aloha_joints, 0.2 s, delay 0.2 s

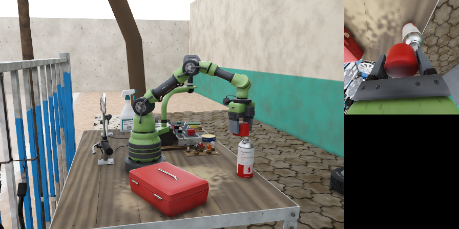R joints -18 46 66 -23 80 15, 380 123 1077, 0 0 -100, 33 94 0, 65. Camera 796 -982 1362, -54 82 -19, 83 55 0
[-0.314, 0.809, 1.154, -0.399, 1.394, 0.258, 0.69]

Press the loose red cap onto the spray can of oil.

[-0.377, 0.926, 0.916, -0.450, 1.544, 0.263, 0.63]
